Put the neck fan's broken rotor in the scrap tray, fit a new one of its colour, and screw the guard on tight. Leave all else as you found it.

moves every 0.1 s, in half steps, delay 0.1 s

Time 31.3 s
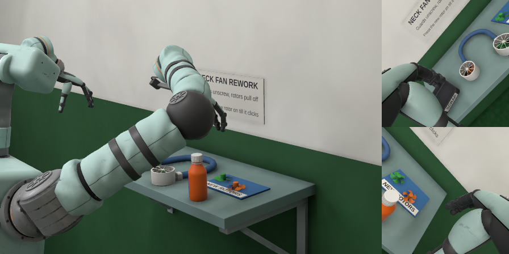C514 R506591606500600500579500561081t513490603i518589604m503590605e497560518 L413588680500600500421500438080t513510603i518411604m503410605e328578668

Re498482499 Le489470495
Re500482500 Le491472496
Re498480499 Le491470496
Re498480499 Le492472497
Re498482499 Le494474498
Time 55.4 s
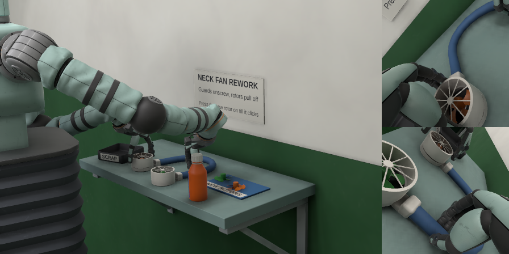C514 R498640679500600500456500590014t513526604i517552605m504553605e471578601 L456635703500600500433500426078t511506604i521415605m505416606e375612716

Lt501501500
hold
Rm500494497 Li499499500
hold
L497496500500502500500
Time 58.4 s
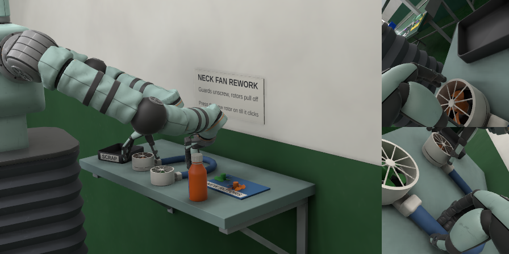C514 R498640679500600500456500590014t514526604i518552605m504553604e471578601 L456635702499600500600501492080t513510603i520412605m505410605e419569729

hold
hold
L500496503500500500500t500498501i500503501m500503500
L504496505t500496501i500505501m500505500
L502498504t500495501
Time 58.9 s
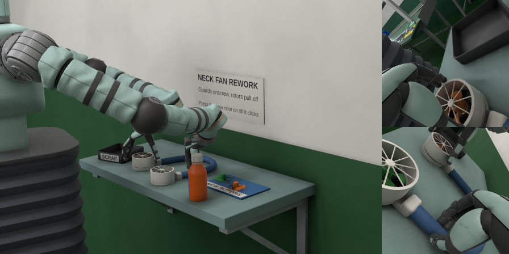C514 R498640679500600500456500590014t514526604i518552605m504553604e471578601 L457635703500600500599500489080t513509604i519414605m505412605e419569729

Lt500495501i501502500m500505500
Li501495499m500505500
Lt500502500m500505500
Lm500505500
Lm500505500
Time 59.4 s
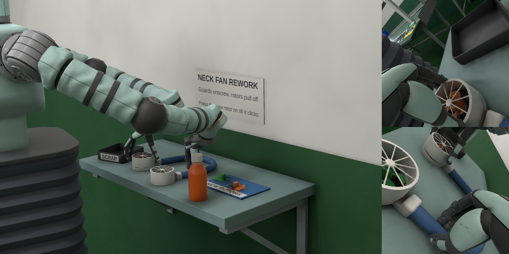C514 R498640679500600500456500590014t514526604i518552605m504553604e471578601 L457635703500600500599500490076t513506604i520416606m505419605e419569728

Lm500505500
Lm500505500
Lt500496501i499500500m500501500
Lt500487503i499504501m500505500
Lt500479503i499508502m500508499
L497496500500498500500t500480502i500508502m500510499
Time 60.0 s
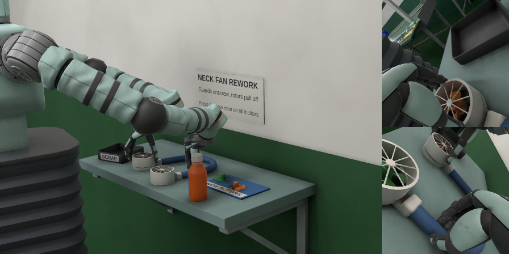C514 R498640679500600500456500590014t514526604i518552605m504553604e471578601 L457635703500600500599500489070t513503605i519418606m505424605e419569728

L497496500500486500500t501481502m500511499
L497498500500468500500i500505501m500512499
L497498500500442500500
L497498500500420500500
Rt501518493m500495498 L497498500501406498500
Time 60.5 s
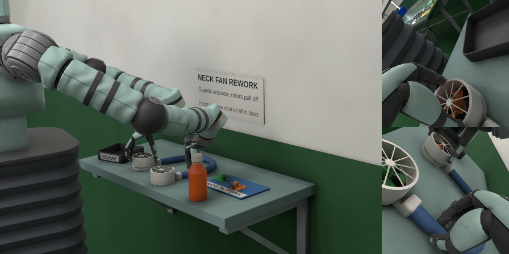C514 R498640679500600501456499590014t514526604i518552605m504553604e471578601 L457635703500600501597500522067t512501606i520419607m505423605e418570731

L496498502500400497500
L496498502498398499500
L497498500498396499500
L497498500498396499500e433516571
L499498502498396499500
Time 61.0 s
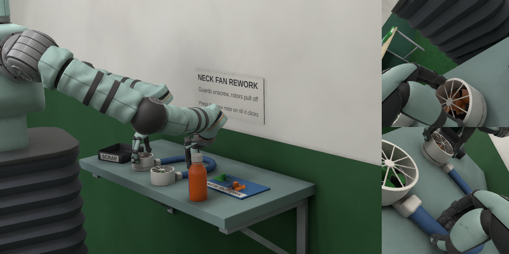C514 R498640679500600500456499590014t513526604i518552605m504553605e471578601 L457635703500600501538500592067t512501606i520419607m505423606e406574748

L499498502501396498500
L498498499501396498500
L498498499500396497500
L498498499500398497500e449518520
L497500498500400500500
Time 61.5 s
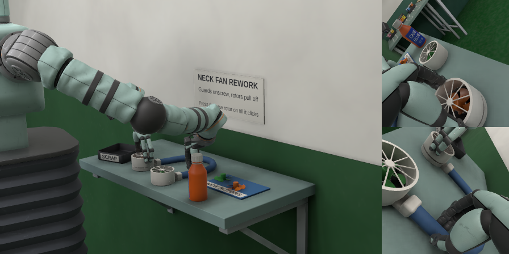C514 R498640679500600500456500590014t513526604i518552605m504553605e471578601 L457634703499600501436499577067t513501606i520420607m505423606e386577764

L498500499500398500500
L501498498501396498500t502484502i499505501
L501498498502396497500e475584434
L500498500502396497500
L500498500501396498500t500481502
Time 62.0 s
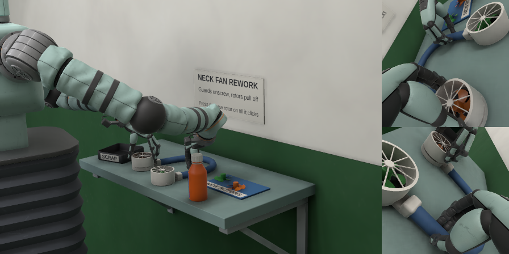C514 R498640679500600500456500590014t513526604i518552605m504553605e471578601 L458634703499600499400499501068t514503605i520420607m505424606e379592755

L500496500503400500500
L498494499503410500500
L497494498503434500500
L497496498504458501500e508516437
L496498499504478501500
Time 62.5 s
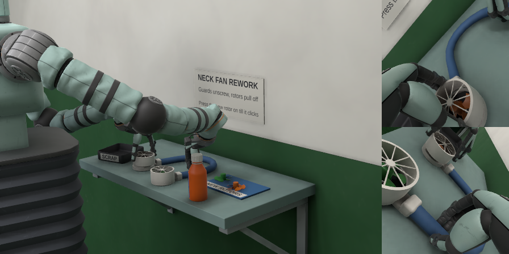C514 R498640679500600501456499590014t513526604i518552605m504553605e471578601 L458634703500600499429499430066t514501606i520420607m504424606e378608726

hold
L496498502500500500500t499483501m501512498
hold
Lt499488501i499503500m501509499
L498496499t500496501i500501500m500503500
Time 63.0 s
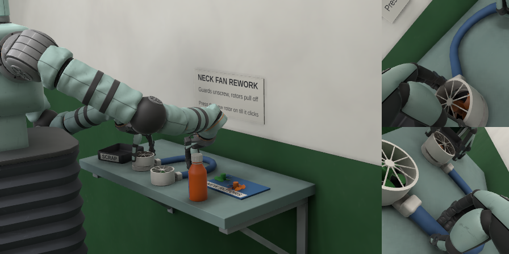C514 R498640679500600500456499590014t513526604i518552605m504553605e471578601 L458634703500600500433500426066t513501606i520420607m505424606e379609722

Lt500501500i500499500m500499500
Lt501500500i500498500m500498500
Lt501500500m500497500
Lt500501500m500497500
Lm500496500
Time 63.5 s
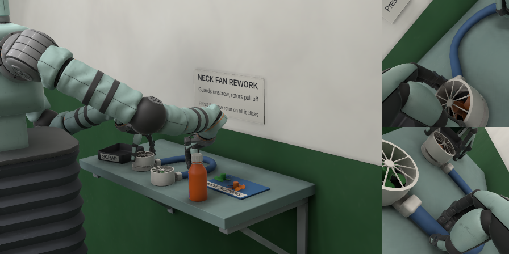C514 R498640679500600500456499590014t513526604i518552605m504553605e471578601 L458634703500600500433500426071t514504605i520419607m505421606e379609722

hold
hold
Li500498500
hold
hold
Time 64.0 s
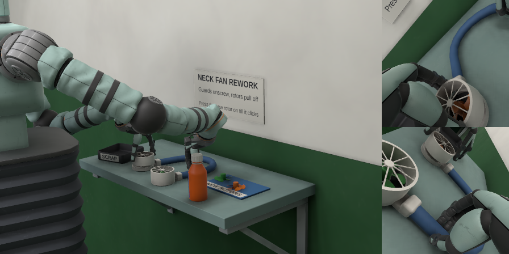C514 R498640679500600500456499590014t513526604i518552605m504553605e471578601 L458634703500600500433500426074t514505605i520418607m505418606e379609722

Lt500502499i500497499m500495500
Lt499504499i500495499m500492500
Lt499505499i500495499
Li500496499
Lt500502499
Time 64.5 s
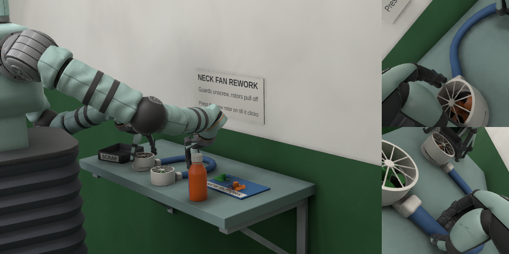C514 R498640679500600500456499590014t513526604i518552605m504553605e471578601 L458634703500600500433500426080t513509604i520413605m505411606e379609722

hold
Lt500501500i500499500
hold
hold
hold
L497498500500502500500
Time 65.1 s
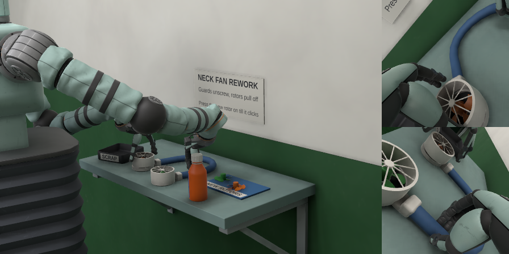C514 R498640679500600500456499590014t513526604i518552605m504553605e471578601 L458634703500600500433500426080t513511603i520411604m505410606e379609722

L497498500500512500500m501500499
L500498500500526500500
L500498500500550500500
L497498500500570500500e500458608
L497498500497584500500
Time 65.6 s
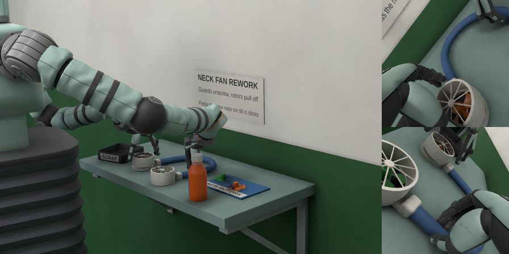C514 R498640679500600501456499590014t513526604i518552605m504553605e471578601 L458634703500600501411501454080t513511603i520411604m506410605e379604738

L497498500497592500500
L497498500499596502500
L498498499499596502500
L498498499497596500500
L498496499497594500500
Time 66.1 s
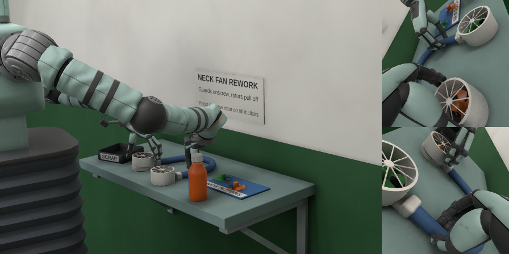C514 R498640679500600500456500590014t513526604i518552605m504553605e471578601 L457635703500600501409499541080t513511603i520411604m506410605e381585761

L498496499497588500500
L500496500497580500500
L500494500497560500500
L498494499498536499500
L497498498500518500500
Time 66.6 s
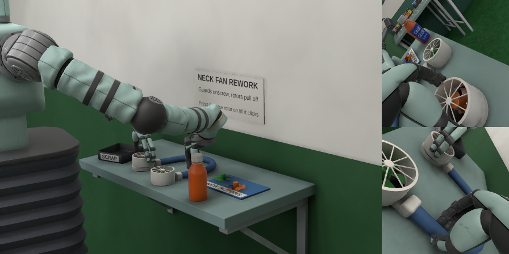C514 R498640679500600500456500590014t513526604i518552605m504553605e471578601 L458634703500600500449500586080t513511603i520411604m506410605e389573765

hold
Rt502517494i499487494
hold
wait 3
L500498497
hold
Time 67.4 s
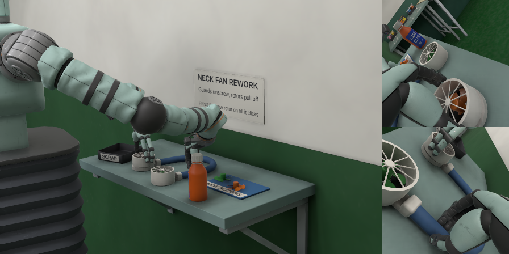C514 R498640679500600500456500590014t513526604i517552604m504553605e471578601 L458634703500600500453500588080t513511603i520411604m506410605e390573764

hold
hold
Lt500496501i500507501m500506500
hold
Lt500496501i500506500m500506500
Lt500493500i500505500m500506500
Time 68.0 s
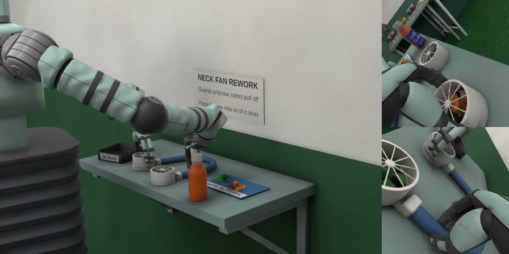C514 R498640679500600500456500590014t513526604i517552604m504553605e471578601 L458634703500600500453500588079t513508604i520417605m506415605e390573764

Li500505500m500506500
Li500506500m500506500
Lt500495500i500505500m500505500
Lt500499500i501500500m500505500
Lt500494501i500503500m500502500
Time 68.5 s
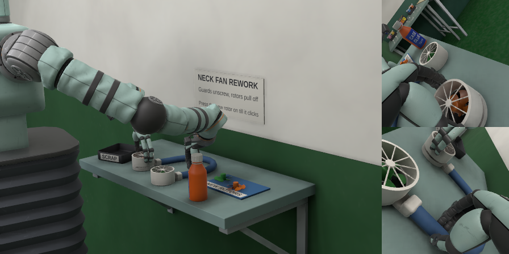C514 R498640679500600500456500590014t513526604i517552604m504553604e471578601 L458634703500600500453500588066t513502604i520423605m506422605e390573764

Lt500485501i500507501m500505500
Lt500477500i499511500m500509499
Lt501475499i499512500m499510499
L498498499500494500500m499511499
L500496500500482500500
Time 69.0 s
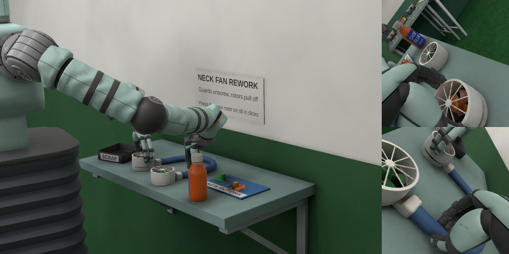C514 R498640679500600500456500590014t513526604i517552604m504553604e471578601 L458634703500600500453500588064t513500604i520424605m506423605e390573764

L500496500500462500500e485510504
L498498499500440500500
Rt501518494i500488496 L497498498500422500500
L498496499501410498500e464562478
L498496499501406498500
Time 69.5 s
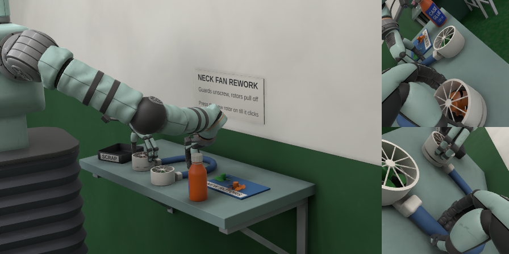C514 R498640679500600500456500590014t513526604i517552604m504553604e471578601 L458635703499600500420499559063t513500604i520424605m505424605e385577764

L500496500500404497500
L500496500501404498500
L500496500501404498500
L498496499501408498500
L497496498503414500500
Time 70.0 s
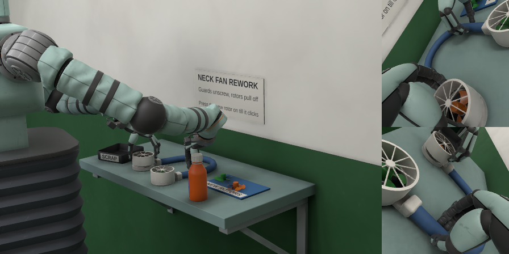C514 R498640679500600500456500590014t513526604i517552605m504553604e471578601 L458634703500600499404500473063t513500604i520424605m505424605e380597748

L497496498502430501500
L496496499502452501500
L496498499502474501500
L496498499502490501500
L497498500
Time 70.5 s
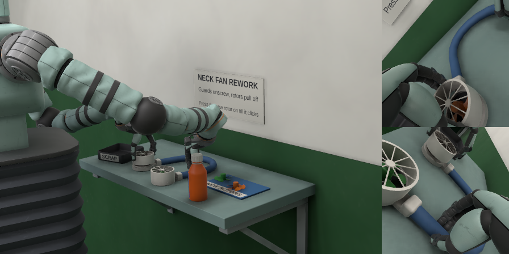C514 R498640679500600501456499590014t513526604i517552605m504553604e471578601 L458634703500600500433500426063t513500604i520424605m505424605e380608725

hold
Lt500477499i498512500m501510499
Rt501509497i500494498m500497499 L498496499
Rt501500500i500499500m500499500 L498490499e505496506
Rt500499500i500501500m500501500 L499482502500502500500
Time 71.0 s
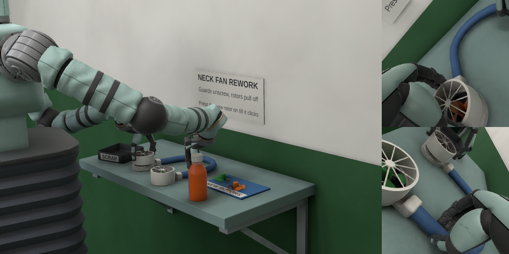C514 R498640679500600500456500590016t513525604i517553605m504553605e471578601 L458633703500600500433500426064t513500604i519424605m505423605e381608725

Rt500499500i500502500m500502500 L499472504500504500500
R497496500t500499500i500502500m500503500 L507470515500514500500
R497490500t500498500i500503500m500503500 L520474531501528498500
R497476500t500491500i500508500m500507500 L530484548500544500500
R497460500t500492500m500507500 L540494562499558502500
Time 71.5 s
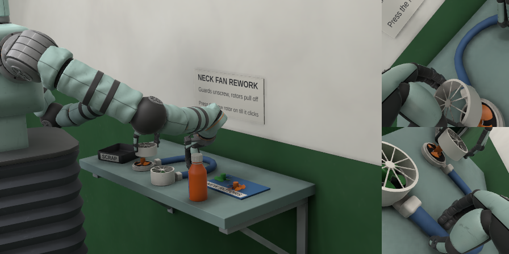C514 R498639679500600501456499590022t513522604i517556605m504557605e471578601 L461627708500600500422500437064t513500604i519424605m505423605e382605731

R495454507499500502500i501505500 L546498571499566502500
R490452515499500504500i501502500 L546498574498568499500
R477462526499500512500 L544498570498564499500
R465480544499500519500 L541504563498558499500
R456494559498498523500 L532516549498546499500
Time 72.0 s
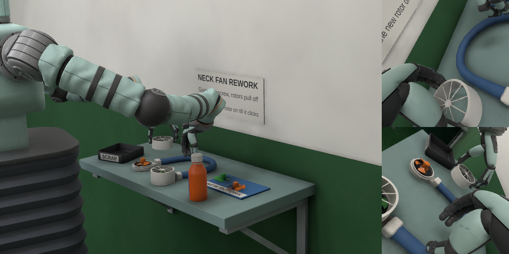C514 R494629683494600500456497590035t513515604i518563605m504563605e474574600 L474628726499600501400499493064t513500604i519424605m505423605e384587757

R449502569498498528500 L519530533500528497500
R447506568499498529500 L509538519500514497500
R450506565499498526500 L501540506
R458504553498498520500 L497528498
R470502535500498514500 L498514496
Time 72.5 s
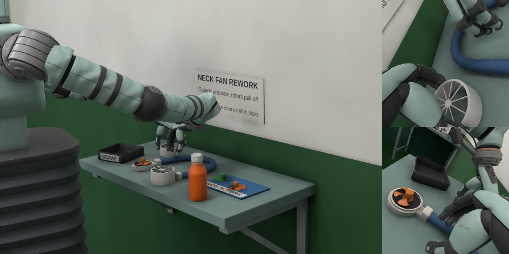C514 R481630702469595497456488589035t513515604i518563605m504563605e470575621 L478637733500600500401500512064t513500604i519424605m505423605e385584759

R483500517501500508500 L498504496
R493498503500500503500 L498500496
hold
R500496497
hold
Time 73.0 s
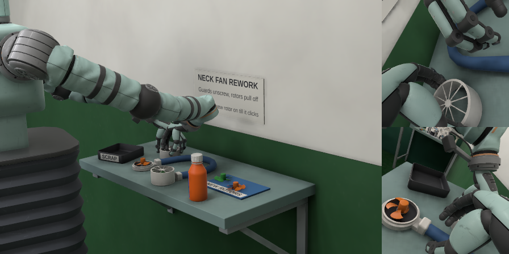C514 R478631705463593497456486589035t513515604i518563605m504563605e467575629 L478639733500600500401500512064t513500604i519424605m505423605e385585758

hold
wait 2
R499498494
hold
R498496496
hold
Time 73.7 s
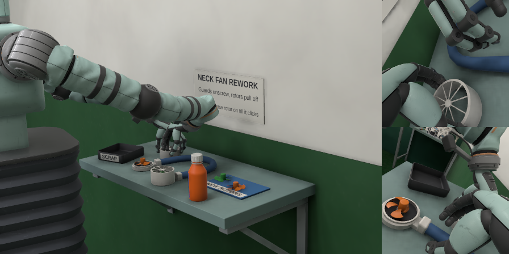C514 R478631705464593497456486589035t513515604i518563605m504563605e467575629 L478639733500600500401500512064t513500604i519424605m505423605e385585758

hold
Lt501483500i499509500m500508500
Lt500494500i500503500m500503500
Lt500501500i500499500m500499500
Lt500501500i500499500m500499500
Lt500502500i500498500m500498500
Lt500502500i500498500m500498500
Lt500505500i500494500m500494500
Lt500505500m500492500
Li500495500m500494500
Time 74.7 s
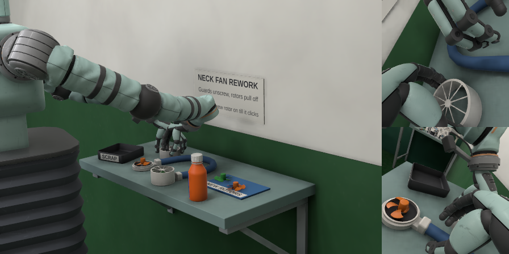C514 R478631705464593497456486589035t513515604i518563605m504563605e467575629 L478639733500600500401500512073t512505604i519419605m505419605e385585758

Li500497500
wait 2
L498496499
L498492499
L498486499
L498478499
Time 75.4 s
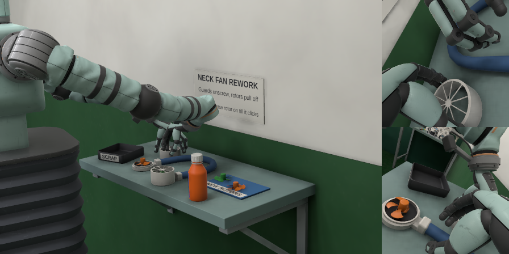C514 R478631705464593497456486589035t513515604i518563605m504563605e467575629 L478639733500600500401500512080t512508604i520414605m505414605e385585758

L498472499
L498470499
L500470497
L500476497
L500482497
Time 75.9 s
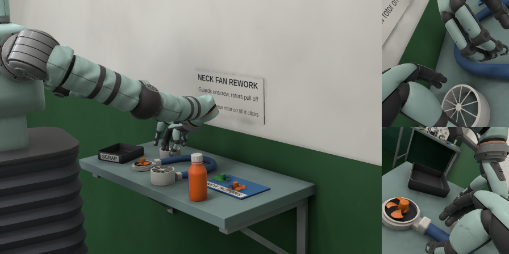C514 R478631705464593497456486589035t513515604i518563605m504563605e467575629 L478632733500600500401500512080t512508604i520414605m505414605e386582760

L498490499
hold
hold
Ri500501500
Rt513506501i501510500m500504501
Rt535523494i502528497m500521503
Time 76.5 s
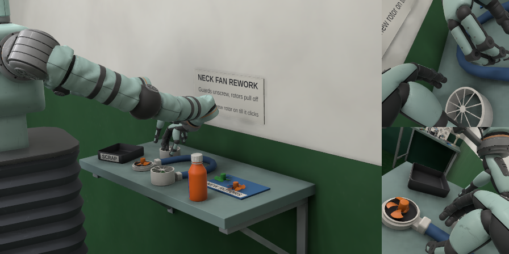C514 R478631705464593497456486589036t513515604i518564605m504563605e467575629 L478630733500600500401500512080t512508604i520414605m505414605e386582761

Rt543541481i504546485m500541498
Rt531553467i503542480m500553485
Rt504552462i502526484m500540482
Rt488536474m500524483
Rt487519485i501506494m500506495
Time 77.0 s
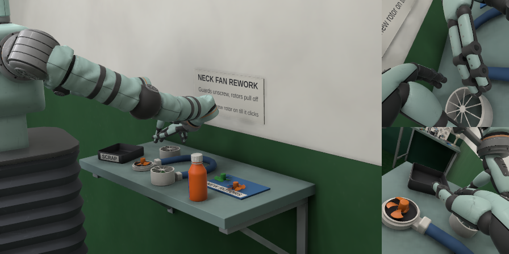C514 R478631705464593497456486589030t558575570i522615587m503621593e467575629 L478630733500600500401500512080t512508604i520414605m505414605e386582761

Rt494504498i498495505m500494505
Rt498490507i493470519m500462517
Rt493476512i492442523m500426501
Rt482466508i495435513m502424469
Rt473463498i499451501m502452461
